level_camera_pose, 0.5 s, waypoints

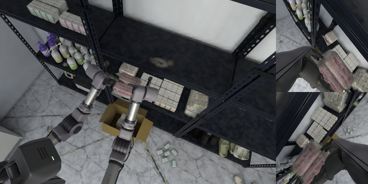R 13 952 476, -74 45 51, 55 83 7, 96, tips 15 -12 123, 25 99 126, 5 107 125, -11 40 66, -27 37 59. L -96 957 524, 81 58 -10, 45 -73 -51, 96, tips 15 12 123, 25 -100 126, 5 -105 125, -11 -40 66, -27 -38 59. Base. Camera 2152, 3 91 42, 100 -3 0
R503738369426545551555583507096t500500500i500500500m500500500r500500500l500500500 L476739381581558490545427449096t500500500i500500500m500500500r500500500l500500500 B500500500

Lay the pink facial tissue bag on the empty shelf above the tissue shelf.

R503707368426541552555582513085i499493501m500495501r500500501 L478709380583555491542428445085i499508502m500503501
